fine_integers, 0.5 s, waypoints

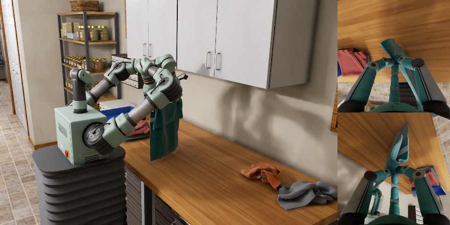R 426 -32 323, 32 12 -94, -34 94 1, 6, tips 0 -9 147, 12 6 146, -7 8 146. L 598 32 324, 32 12 -94, 35 -94 0, 2, tips 0 10 147, -1 -7 144, -10 -2 145. Base. Camera -418 -1452 765, 53 80 -28, 84 -55 1
42556,-3211,32265,-4829,27571,958,561,0,-897,14699,1163,556,14568,-719,773,14599,59790,3204,32423,-29874,-5324,-5179,250,0,1025,14701,-95,-684,14380,-1030,-248,14471,0,0,0

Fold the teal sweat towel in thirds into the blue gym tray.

42506,-3213,36562,-4872,27584,943,1717,0,1438,13249,-1497,-856,12704,1580,-908,12609,59811,3202,36574,-29865,-5395,-5227,1682,0,-1257,13303,-1848,1091,12604,1449,817,12776,-8,-1,0
